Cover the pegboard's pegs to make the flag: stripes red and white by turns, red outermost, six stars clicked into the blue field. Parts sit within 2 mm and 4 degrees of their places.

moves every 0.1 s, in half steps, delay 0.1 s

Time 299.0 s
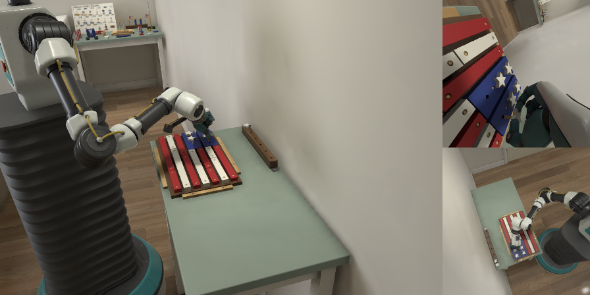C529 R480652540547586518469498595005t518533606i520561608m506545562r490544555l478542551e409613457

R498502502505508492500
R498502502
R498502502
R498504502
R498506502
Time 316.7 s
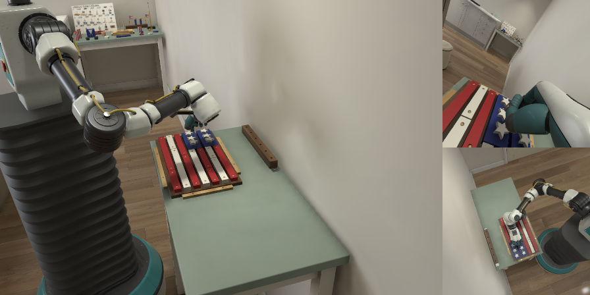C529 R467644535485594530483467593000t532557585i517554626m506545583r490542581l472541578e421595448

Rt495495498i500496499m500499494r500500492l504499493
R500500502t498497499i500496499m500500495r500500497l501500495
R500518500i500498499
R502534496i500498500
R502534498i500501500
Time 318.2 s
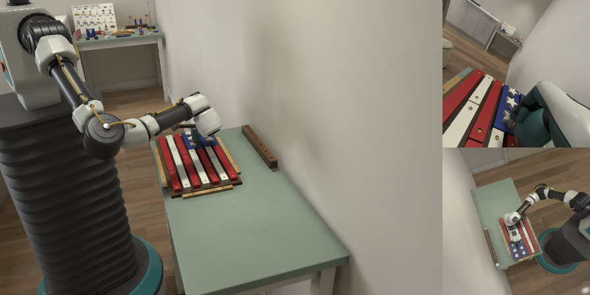C529 R467654534485594532483466592000t522544581i517552626m506543574r490540566l477538560e418604454

Ri501494498
Ri501495498
Ri500494498
R498498498
R496484498i501494498
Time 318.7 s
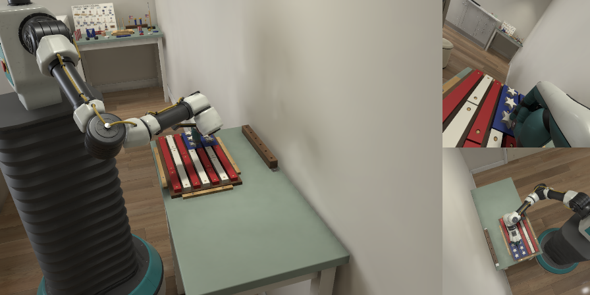C529 R468654535484594532483466592000t522544581i517550625m506543574r490540566l477538560e418604453

R498472500498500500500i501494498
R512472505i500501500
R533480512
R549490516
R556496518
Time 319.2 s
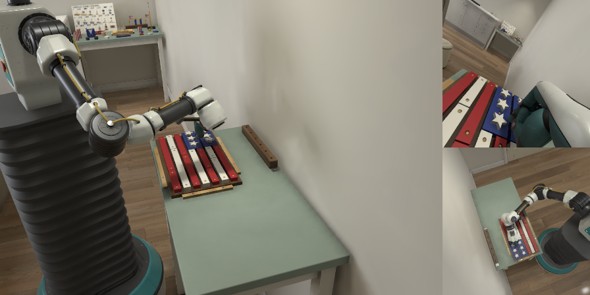C529 R471649535484594531483467593000t521544580i518545623m506543574r490540566l477538560e421603454

R545500517
R531502514
R515508507
R502514502
R498516498
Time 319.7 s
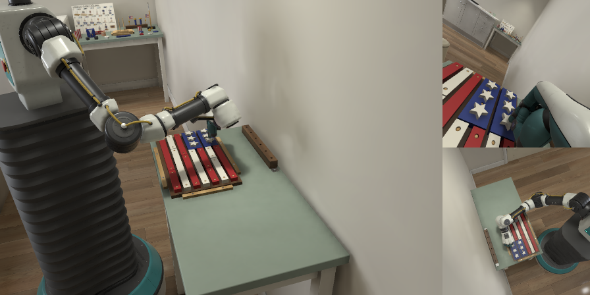C529 R482651539484594531483467593000t521544580i518545623m506543574r490540566l477538560e425608467

R498518498
R498520498i500501500
R498526500
R500526500i500501501
R498532498i499505502
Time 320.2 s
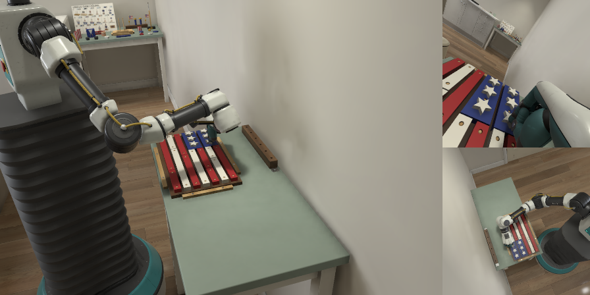C529 R482654539484594532482466592000t521543580i518545623m506543574r490540566l477538560e425610469

R498534498
Ri499505501
hold
R498534502496502500500i499505501
hold
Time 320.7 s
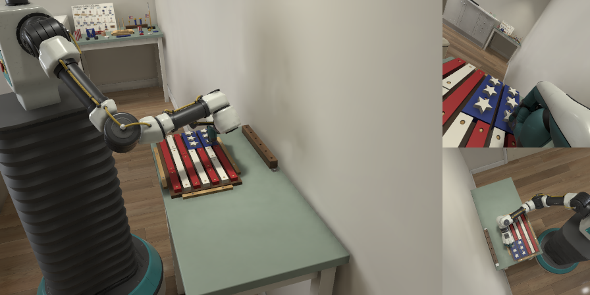C529 R482654538485593532482465592000t521544580i518546624m506543574r490540566l477538560e425610470

Ri498505502
R498526500
R498500502
R498470504i499505501
R498448506i499503501
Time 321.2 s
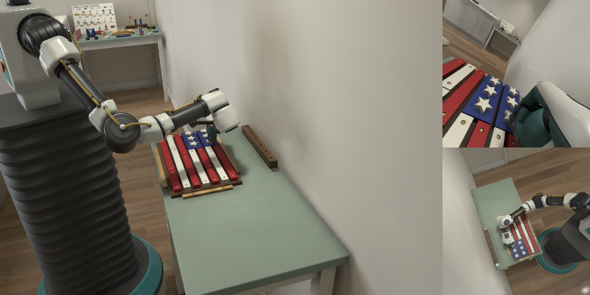C529 R482653538484594531483467593000t521544580i517550625m506543574r490540566l477538560e425610469

R496434502i500499500
R494426500i501496499
R494416502i501496499
R498412502
R500412502
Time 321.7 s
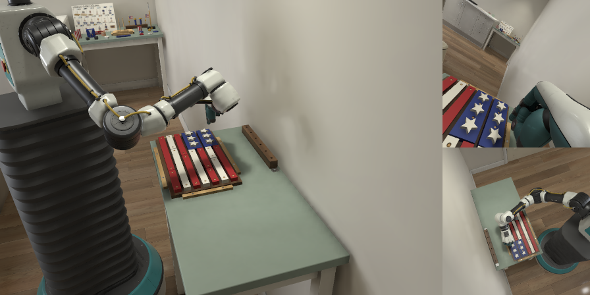C529 R481635539485594530483467593000t521544580i517548625m506543574r490540566l477538560e428602461

R498420500
R498432500
R498446502
R496460502
R496478502
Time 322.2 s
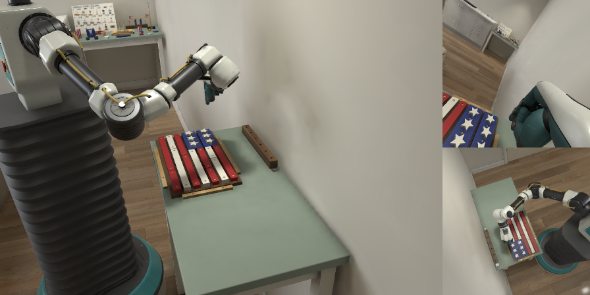C529 R482617539485594530483467593000t521544580i518548625m506543574r490540566l477538560e432591456

hold
hold
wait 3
R496498498
hold
hold
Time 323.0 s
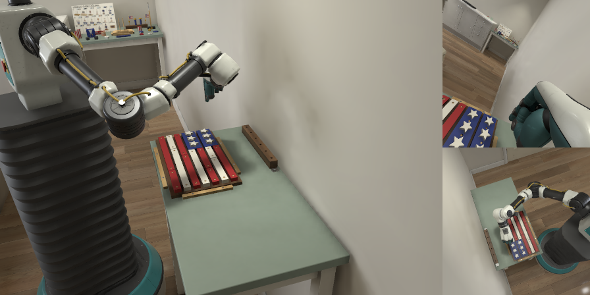C529 R481615539485594531483467593000t521544580i518548625m506543574r490540566l477538560e433590455

R498496502
hold
Ri500501500
Rt499500510i499510503m500500505r500500501
Rt497490531i499530505m499504523r500498515l501498507
Rt495465543i499547502m498526543r499511540l500502529
Rt495448532i503548497m498551544r497550553l497529547
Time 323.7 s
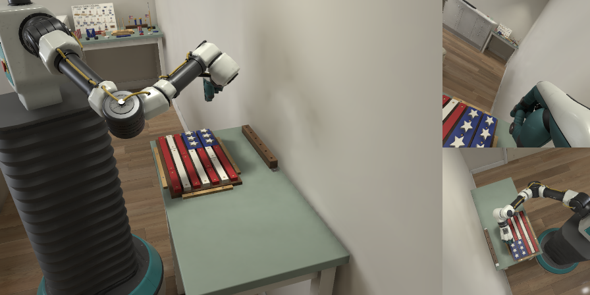C529 R481615538485594531483467593000t520541600i516565628m506544589r490538575l478537564e433590455

Rt497454514i505532495m499558527r498566539l493558538
Rt498473500m500535508r499555515l495559516
Rt499489498m500519500r500523500l498539496
Rr500509499l500515494
Rl500508496
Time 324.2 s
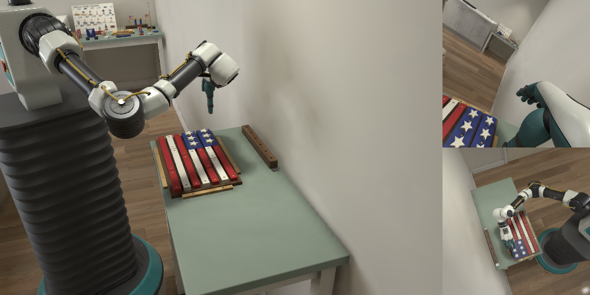C529 R481615538485594531483467593096t515489623i521606624m504604626r488603622l472599605e433590455

hold
hold
hold
hold
hold
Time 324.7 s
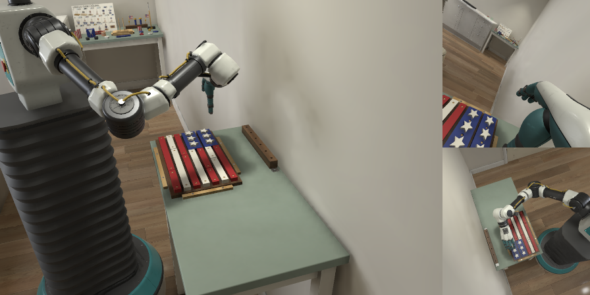C529 R481615538485594531483467593096t515487623i521606624m504607626r488607622l472605602e433590455

hold
hold
hold
hold
hold
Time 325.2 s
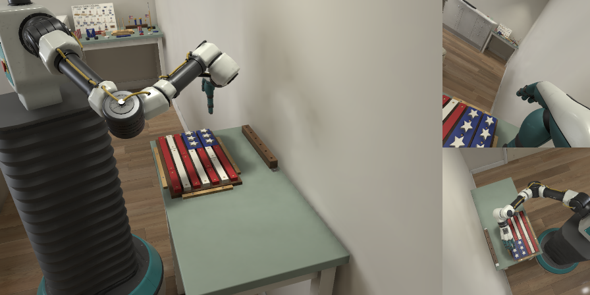C529 R481615538485594531483467593096t515487623i521606624m504607626r488607622l472605602e433590455

done
